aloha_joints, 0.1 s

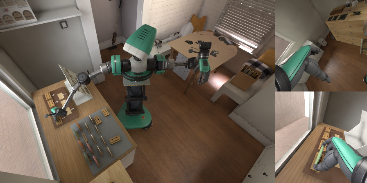R joints 57 73 -72 49 45 -83 143, 323 -802 124, 13 -41 -90, -87 -48 9, 49, tips 15 2 124, 15 89 125, 6 44 66, -10 42 59, -21 41 53. L joints 123 76 -59 99 93 -115 23, 343 392 591, 0 0 -100, -100 0 0, 96, tips 15 12 123, 21 -106 124, 4 -106 125, -13 -107 122, -28 -104 102. Torso joints 341. Base. Camera 961 -173 1268, -60 12 -79, 12 99 6
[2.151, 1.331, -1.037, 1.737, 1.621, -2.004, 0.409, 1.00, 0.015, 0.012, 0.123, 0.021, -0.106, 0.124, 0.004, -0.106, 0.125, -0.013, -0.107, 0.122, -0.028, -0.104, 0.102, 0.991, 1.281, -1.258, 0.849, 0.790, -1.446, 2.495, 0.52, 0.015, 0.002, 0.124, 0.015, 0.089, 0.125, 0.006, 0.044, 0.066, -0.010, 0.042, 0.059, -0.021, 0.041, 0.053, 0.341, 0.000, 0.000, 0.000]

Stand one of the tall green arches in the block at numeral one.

[2.151, 1.331, -1.037, 1.737, 1.621, -2.004, 0.409, 1.00, 0.015, 0.012, 0.123, 0.021, -0.106, 0.124, 0.004, -0.106, 0.125, -0.013, -0.107, 0.122, -0.028, -0.104, 0.102, 0.995, 1.282, -1.242, 0.818, 0.827, -1.422, 2.441, 0.36, 0.015, 0.008, 0.125, 0.016, 0.082, 0.126, 0.006, 0.044, 0.067, -0.010, 0.042, 0.058, -0.021, 0.040, 0.054, 0.341, 0.000, 0.000, 0.000]
